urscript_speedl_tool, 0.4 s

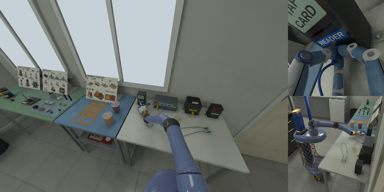R -34 736 794, -26 15 95, 32 95 -6, 7, tips 0 -7 145, 12 6 144, -8 11 145. Base. Camera 780, 0 62 79, 100 0 0

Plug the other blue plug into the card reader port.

speedl(in_tool([-0.001, 0.005, -0.011, 0.00, 0.00, 0.00]), a=5)
rq_move(249)
set_thumb([0.000, 0.000, 0.000])
set_index([0.000, 0.000, 0.000])
set_middle([0.000, 0.000, 0.000])
set_base([0.000, 0.000, -0.002])
